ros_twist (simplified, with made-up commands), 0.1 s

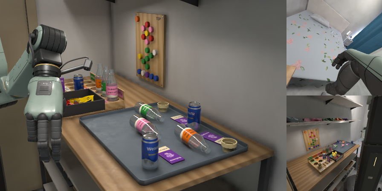R 513 -145 181, -5 0 -100, 57 -82 -3, 64, tips 19 14 149, 31 97 150, 8 98 150, -13 48 79. Base. Camera 1016 -633 523, -45 84 -31, 88 47 0

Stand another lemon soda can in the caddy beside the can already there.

twist: {linear: {x: 0.005, y: 0.013, z: 0.001}, angular: {x: 0.00, y: 0.00, z: 0.00}}
gripper: {position: 0.064}
thumb: {thumb_x: 0.000, thumb_y: 0.000, thumb_z: 0.000}
index: {index_x: 0.000, index_y: 0.000, index_z: 0.000}
middle: {middle_x: 0.000, middle_y: 0.000, middle_z: 0.000}
ring: {ring_x: 0.000, ring_y: 0.000, ring_z: 0.000}
cmd_vel: {linear: {x: 0.006, y: 0.000}, angular: {z: 0.00}}
